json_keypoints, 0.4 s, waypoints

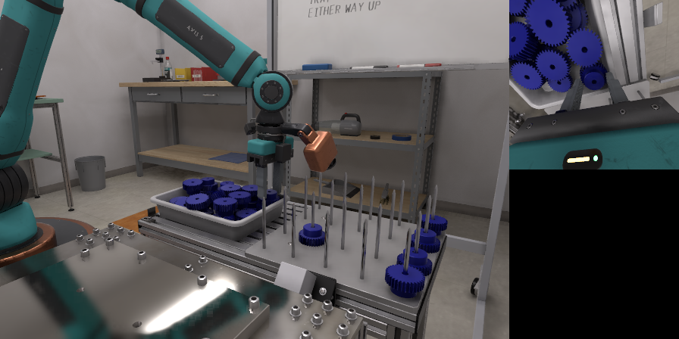R 779 119 56, -4 0 -100, 43 90 -1, 44. Camera 960 -615 300, -27 93 -25, 96 28 -1
{"arm": {"points": [783.1, 118.9, 175.5, 764.9, 90.5, 56.1, 792.2, 147.9, 55.2]}}

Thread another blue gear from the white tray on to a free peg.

{"arm": {"points": [783.8, 118.7, 184.0, 769.3, 98.4, 64.4, 788.9, 139.4, 63.7]}}
